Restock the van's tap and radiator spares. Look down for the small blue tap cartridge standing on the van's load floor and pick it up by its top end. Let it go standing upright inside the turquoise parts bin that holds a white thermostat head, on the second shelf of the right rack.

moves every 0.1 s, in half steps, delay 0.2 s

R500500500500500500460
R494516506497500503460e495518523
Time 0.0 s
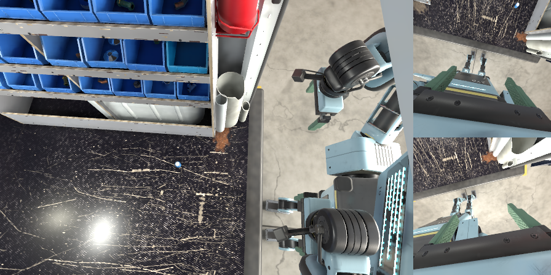C572 R570655317499600500509500600110e639630338 L552655239500600500509500600110e553635171

R487540517494500508460e493542553 L498502501
R477568531489502512460 L496504501
R469588539485502518473 L495504504499500498500
R465598538485500518500 L492506503
R462598537486500520500e503596567 L492506501499500498500
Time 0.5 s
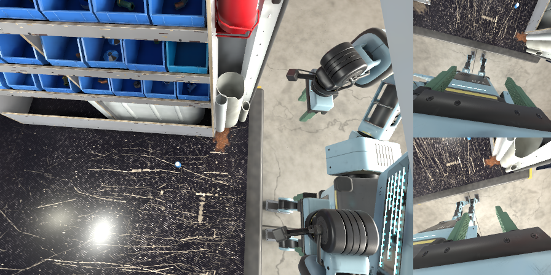C572 R566665322492600494509507599051e638638347 L551655239501600500509500600110e553635171

R457598534486500520500e498602560 L491508499501500496500
R453596529486498520500e490608555 L489508500
R450596526488498519500e480608545 L488510502499500496500
R444596522490496519500e486592533 L488510502499500496500
R441596519491494518500e495558517 L488512502
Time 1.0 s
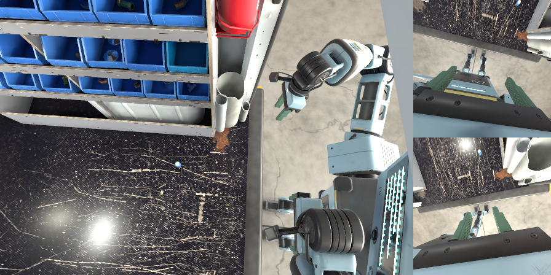C572 R554694333473594479506523597046e637671368 L548658240504600500509500600110e551638172

R440594515493494517500 L487510498501500497500
R438592509493496517500 L489510498501500496500
R432592507493496517500 L487510500
R428590506495496517500 L489510504499500496500
R425586503498496518500 L491508503499500496500
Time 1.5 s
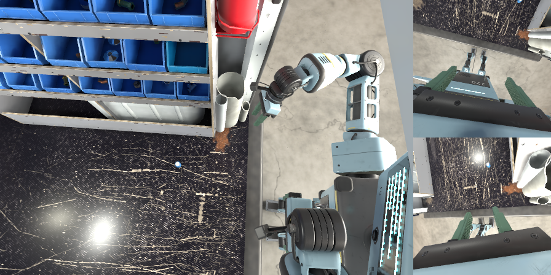C572 R538717336460587471497530595046e634681370 L546660239507600500509500600110e549640172

R423584500498496518500 L492506501
R421582494500498519500 L493506498499500498500
R421582492502500518500 L494506500
R420580490502502518500 Le503498497
R418580489505504520500 L498502501e509490495
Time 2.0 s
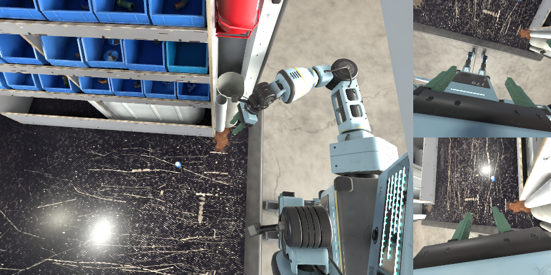C572 R518740335448579468488531594046e622696373 L543662240510600499509500600110e548641172

R418578489505504520500 Le511488494
R417576487507504519500
R417576487507506519500
R416578485507508519500
R418576484509508518500
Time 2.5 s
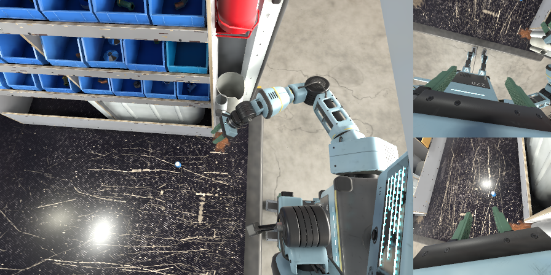C572 R495761331434570472485525596046e607718368 L543663240510600499509500600110e549640172

R417576483510508518500 L500500500
R419576482510510518500
R421578479512512515500e441556436
R422578479514512514500e439548428
R422574479514512514500
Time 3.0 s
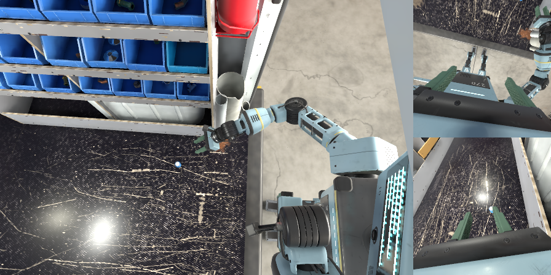C572 R470783324421559483488513598046e588741351 L543663240510600499509500600110e549640172

R429572479514514514500
R442566480512512511500
R458554483509510507500
R476534492506508504500
R494520502
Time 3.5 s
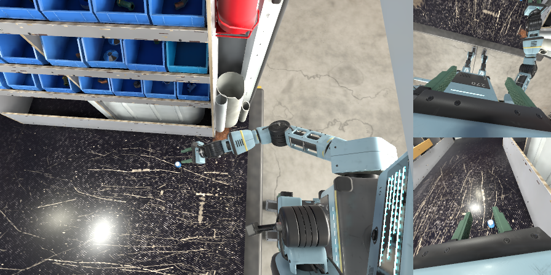C572 R453800317414550496495501600046e573751328 L542663240510600499509500600110e549640172

hold
hold
hold
R501502502
hold
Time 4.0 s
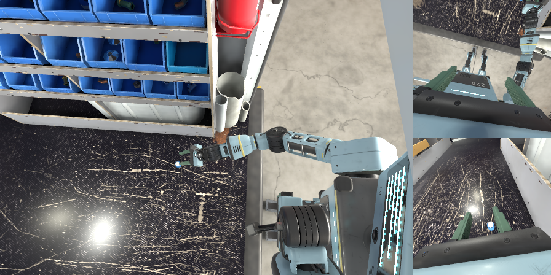C572 R452802317413550498498500600046e572752325 L543663240510600499509500600110e549640172

R501502502
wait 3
R503508501 L498506501501500497500e492512501
R504526501499500498500e501518510 L496520499e474538505
R506546500e500534517 L492536501499500496500e461560510
R503548501499500498500e498546520 L494544500e467562509
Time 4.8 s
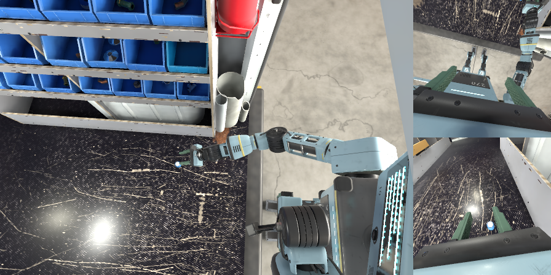C572 R452802317413550498498500600046e573753325 L543663240510599499509500600110e549640172

R502552499e499554515 L498550501e475556500
R500546500e501556508 L504548499e482548496
R498540501e503556503 L504542499e487542498
R496532501e504554505 L502534499e492538501
R498536501e503554503 L500538500e492540501
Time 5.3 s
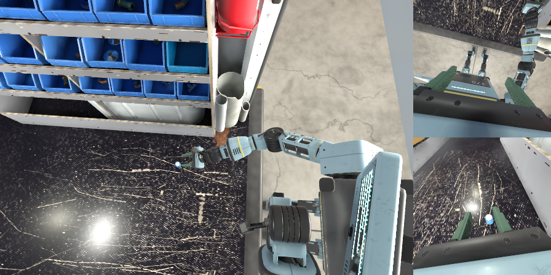C572 R453817317415552498498500600046e573765328 L541676240512599499509500600110e540656173

R498534501e503552503 L503536501e494540500
R497532499501500502500e503550503 L502534499e494538500
R498536501e503550501 L502538499e493540498
R500536500e502550499 L502538499501500502500e493540498
R498532501e502546499 L503536501e494538500
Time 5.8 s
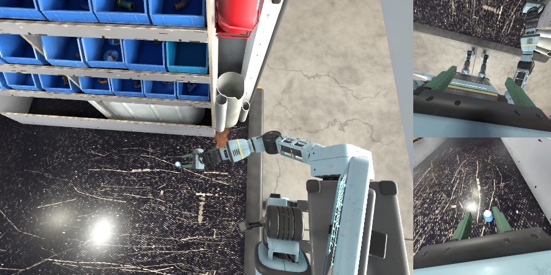C572 R453827317414551498498500600046e573780329 L542686240512599499509500600110e538667173

R497534499e501546497 L502536499e494538500
R497534499501500502500e501546497 L502538499e494540500
R498530501e503544501 L498536501e494540502
R496518501e501538504 L496526501499500498500e497532503
R496504501 Le499518503
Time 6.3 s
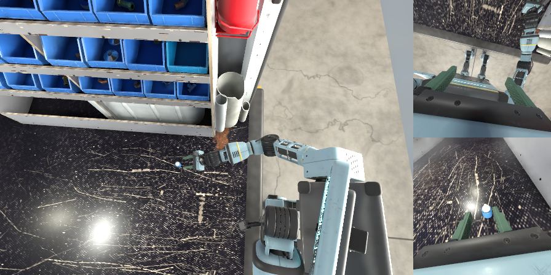C572 R452837317414551498497500600046e574795329 L542698240511599499509500600110e536680173

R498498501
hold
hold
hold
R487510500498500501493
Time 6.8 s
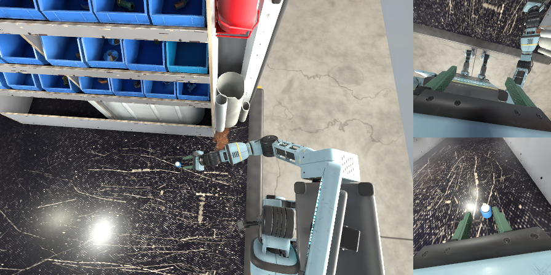C572 R452838317414550498498500600046e574797330 L542699240511599499509500600110e536682174

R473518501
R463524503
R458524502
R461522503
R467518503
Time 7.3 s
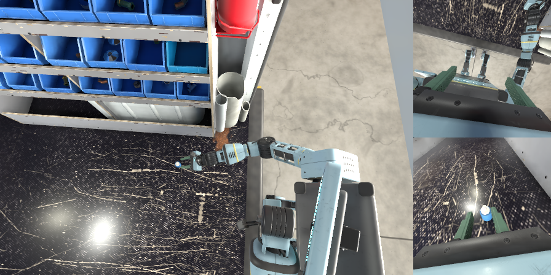C572 R447841318413550498498501600039e568795327 L542700240511599499509500600110e536682174

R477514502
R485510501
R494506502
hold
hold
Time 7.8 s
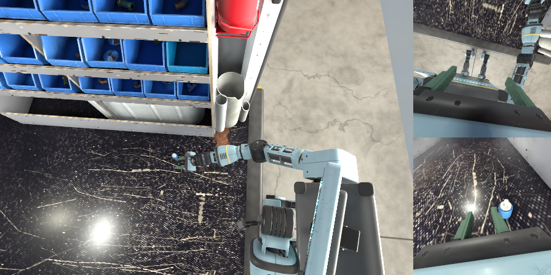C572 R439846319413550498498500600039e558790321 L542700240511599499509500600110e536682174

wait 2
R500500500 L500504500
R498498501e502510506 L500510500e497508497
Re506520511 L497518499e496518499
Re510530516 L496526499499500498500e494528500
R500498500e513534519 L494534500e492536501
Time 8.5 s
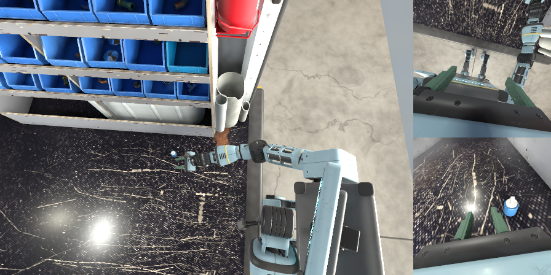C572 R438846319413550498498501600039e558791321 L542701240512599499509500600110e535684173

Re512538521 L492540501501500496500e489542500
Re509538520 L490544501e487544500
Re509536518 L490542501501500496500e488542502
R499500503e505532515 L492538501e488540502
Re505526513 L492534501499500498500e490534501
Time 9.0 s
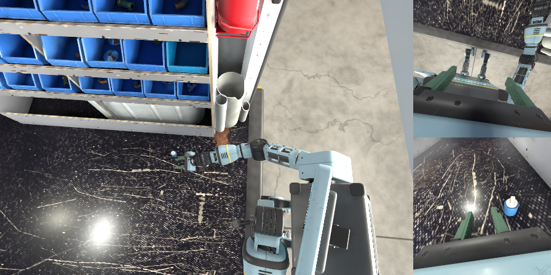C572 R439846318413550498498501600039e560799326 L540710240514599499509500600110e533693174

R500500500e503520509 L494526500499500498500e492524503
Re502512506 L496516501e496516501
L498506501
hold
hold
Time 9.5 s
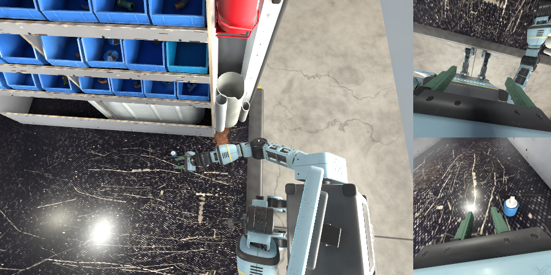C572 R439846319413550498498501600039e561806329 L538718240516599499509500600110e531701174

hold
R497498516e496488514
R496494536e493474528
R495488551e491464535
R493488553e487454536
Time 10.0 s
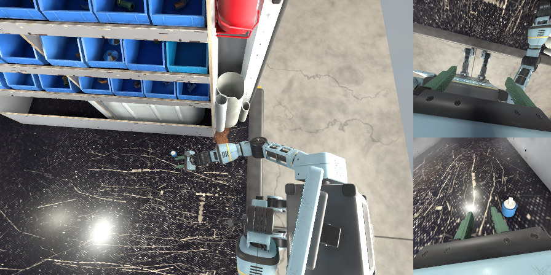C572 R438845321413550498498501600039e561805330 L538719240516599499509500600110e531701174

R490488555502498499500e480446535
R486494551e473444526
R479506537e463452504
R475518519e455460482
R479518505e459470474
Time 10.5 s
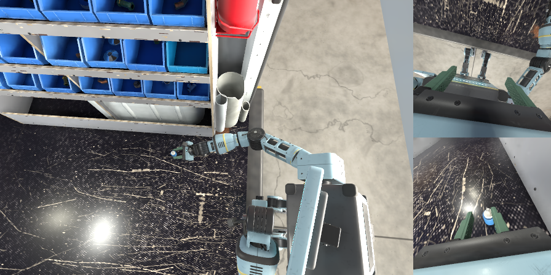C572 R435843335413550498497500600039e554790338 L538719241516599499509500600110e531701174

R484512503e469478477
R492506503e483488487
Re494496496
hold
hold
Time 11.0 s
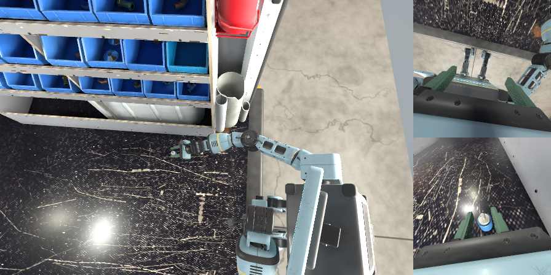C572 R431846337413550498497500600039e548785334 L538719241516599499509500600110e531701174

hold
hold
hold
R501500496
hold
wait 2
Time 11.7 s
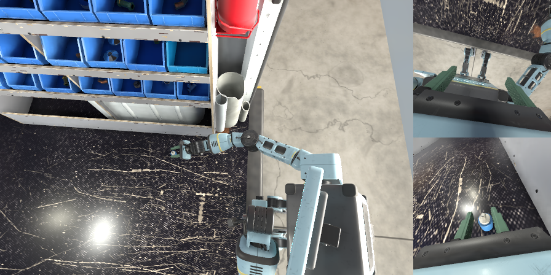C572 R431846336413550498497500600039e548786334 L538719240516599499509500600110e531701174

R498500501500500500488e499496498
R498498501500500500461e498494501
Re498496501
hold
hold
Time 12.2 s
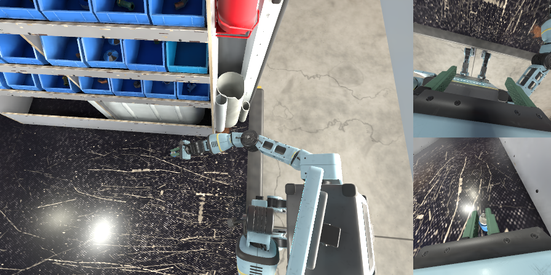C572 R431846336413550498497500600010e547785334 L538719240516599499509500600110e531701174

R500498500
R500486500e506496511
R500472500e509490520
R500456500e514486527
R501442502e515482531
R502434499e516476533
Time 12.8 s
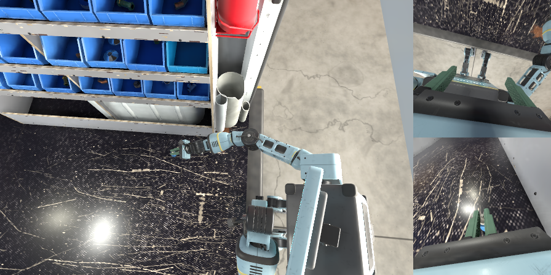C572 R431843336413550498497500600010e548784336 L538719241516599499509500600110e531701174

R500432500e511472532
R500442500e509474525
R500454500e506478517
R500474500e503488508
R500492500e501496504
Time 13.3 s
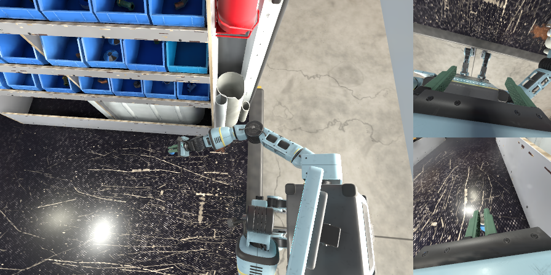C572 R431825336414550497497500600010e552777344 L538718241516599499509500600110e531701174

R500500500500502500500
hold
hold
hold
R500494500e499492498 L500494500e502492499
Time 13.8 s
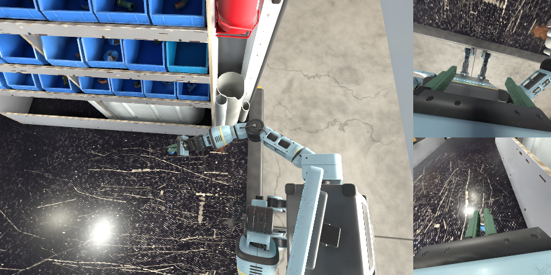C572 R431823336414550498498500600010e552776345 L538719241516599499509500600110e531701174

R500480500501500502500e499480498 L502482499e504482501
R500466500e501468496 L504470499e508470499
R500456500e501460496 L502460499e511458500
R498448501e501454496 L500452500e513452502
R500448500e501452497 L500450500e514452504
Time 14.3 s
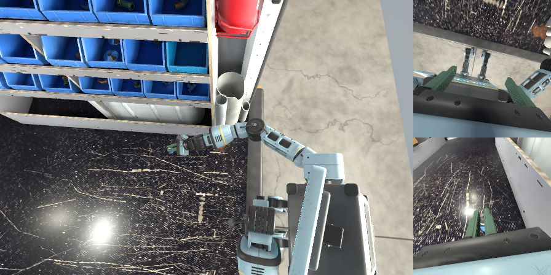C572 R431817336413549498498500600010e553770344 L538713240516599499509500600110e532694174

R500454500e501456496 L500454500e511456502
R500458500e500456494 L500458500e509458501
R499456498e500454494 L500456500e509456501
R499454498e501454496 L500456500501500502500e511454500
R500456500e500456494 L502458499e511456500
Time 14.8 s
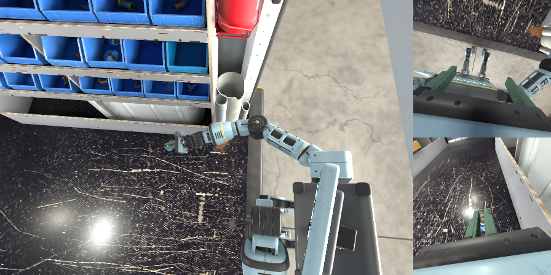C572 R431805336413549498498500600010e553760344 L538702240516599499509500600110e535684174

R500460500e500458494 L502460499e509458501
R498460501e500458494 L500462500e509458501
R500462500e500458494 L500462500e509460501
R500464500e502458493 L500464500e507462502
R500462500e501458491 L500464500e507462502
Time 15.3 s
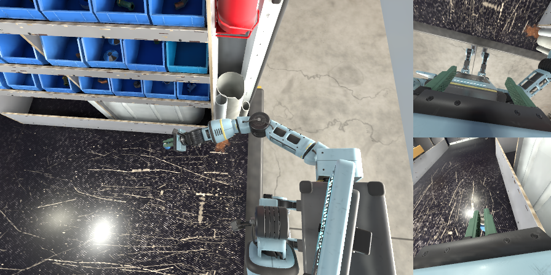C572 R430793336413549498498500600010e552748342 L538690240515599499509500600110e538673174

R500462500e501458491 L500462500e507460502
R500462500e500456489 L500462500e509460501
R502464499e500456487 L500464500e509460501
R502470499e498456484 L498466501e507462502
R502480499e497462473 L496476501e504466499
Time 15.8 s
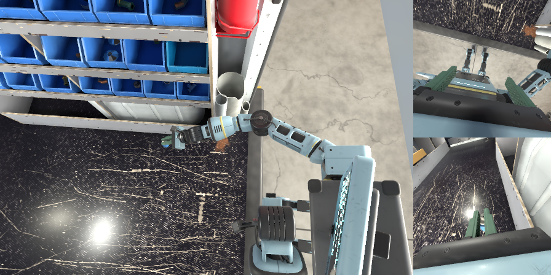C572 R430782336413549498498500600010e552734339 L538679240516599499509500600110e540660174

R502494499499498498500e495476474 L496488499499500498500e501476497
R502504499 L496498499
R502510499
hold
hold
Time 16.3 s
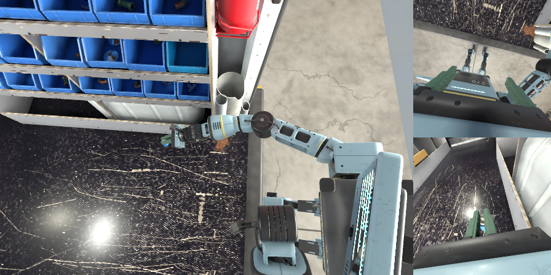C572 R431780336414550498497500600010e552729334 L537675240517599499509500600110e540655174

hold
R501470502501502497500
R504442505502504493500
R509416507501506491500
R514402510502510493500
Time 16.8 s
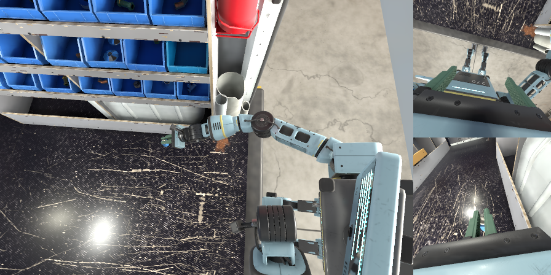C572 R431778336414551498498500600010e552728336 L537675240517599499509500600110e541655174

R517394513502514495500
R518394515501516497500 L500500500
R521392516502520499500
R525394517503524501500
R529396517503526503500
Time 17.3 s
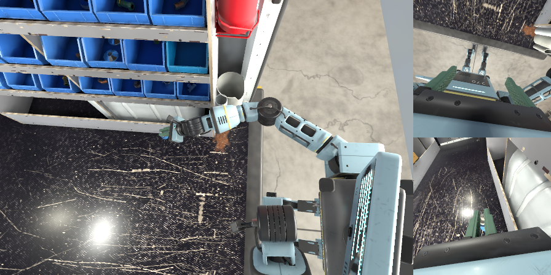C572 R435752339417556507508499600010e556714345 L538675241517599499509500600110e541655174

R531398516504526505500
R534396518504526505500
R535398515502528506500
R540398516503530508500
R543398514505530507500
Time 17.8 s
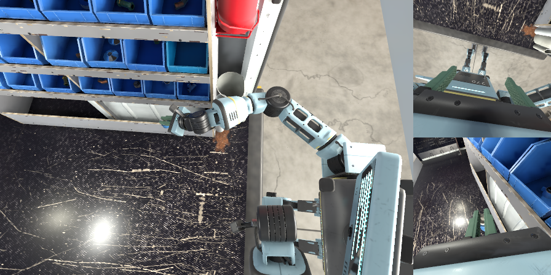C572 R444722344420553530533496594010e560701350 L538675241516599499509500600110e541655174

R545400514505530507500
R546400511505530507500
R546400511505530507500
R549398512505532507500
R550402510505532507500
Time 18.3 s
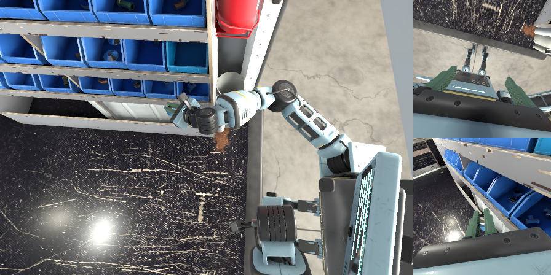C572 R455698347428547551556496583010e561692349 L538675241516599499509500600110e541655174

R552402509505532507500
R553402511506534506500
R551402512506534506500e504432469
R547406513505532507500e511422466
R544410516505528507500e511430466
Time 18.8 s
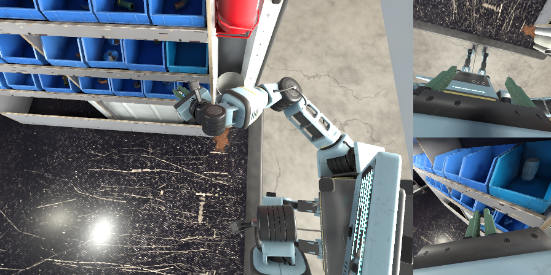C572 R469671350444540572578497563010e560680344 L538675241516599499509500600110e541655174

R531432516504524505500e506450468
R517452517504518505500e501464472
R506476511503510503500e500478483
R501492504e498494494
Re500500500
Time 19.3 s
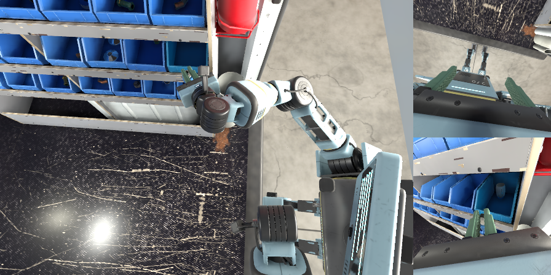C572 R478650354461535585591500542010e563664336 L538675240516599499509500600110e541655174

hold
hold
hold
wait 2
R498500501
hold
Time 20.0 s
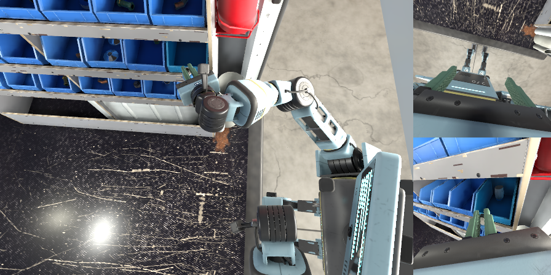C572 R478649355462534586591500541010e563663335 L538675240516599499509500600110e541655174

hold
hold
R495500517503504503500
R487500536508508504500
R479500554512510504500
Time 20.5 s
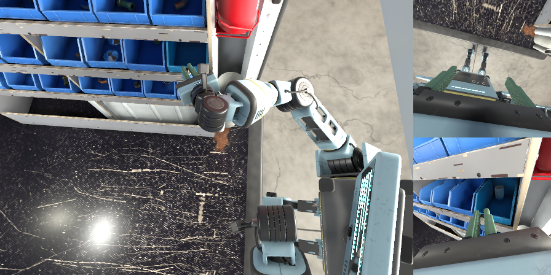C572 R478649356463533587592500540010e562663335 L538675240516599499509500600110e541655174

R475500560517512507500
R475502560520510508500
R475504556519506506500e492508496
R481512549507502502500e495504498
R487524541493500498500e493508498
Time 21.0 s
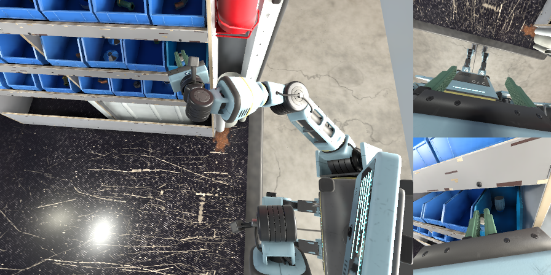C572 R471650371470519593595500531010e559666333 L538675241516599499509500600110e541655174

R490534538483500495500
R494538536478500493500
R497538533476500492500
R499540532474500492500
R499542528476500493500
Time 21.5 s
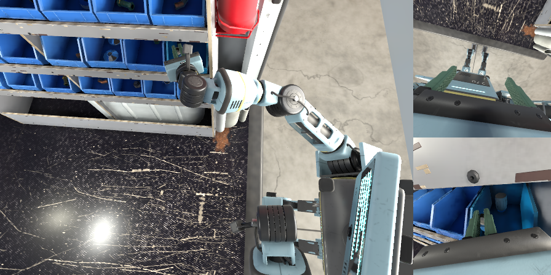C572 R469659382471533590595500530010e556669332 L538675241516599499509500600110e541655174

R499542526481500494500
R498540520485500495500
R500534513490500497500
R500526506493500498500
R499520504
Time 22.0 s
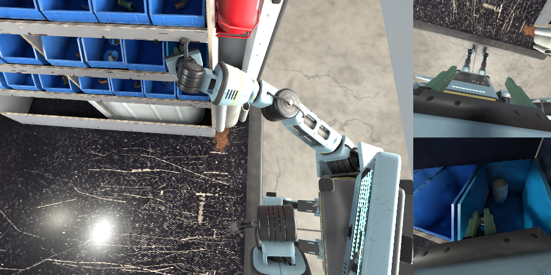C572 R469669387473548583595500530010e554671330 L538675241516599499509500600110e541655174

R501510502
hold
hold
hold
hold
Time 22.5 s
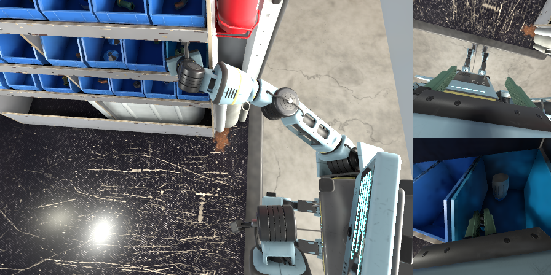C572 R469672388474550582595500530010e554673332 L538675241516599499509500600110e541655174

hold
R500500500
R500502500
R500504500
R500506500
R500506500
R500504500
R500504500
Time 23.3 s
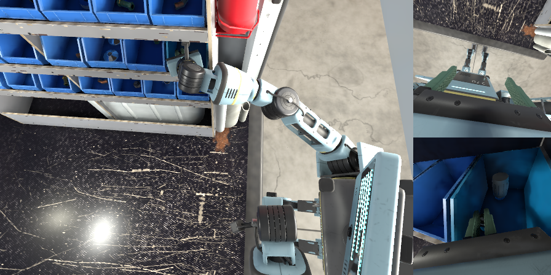C572 R469673388473550582595500530010e554673332 L538675241516599499509500600110e541655174

R500504500
R501504502
R501506502
R500500500
hold
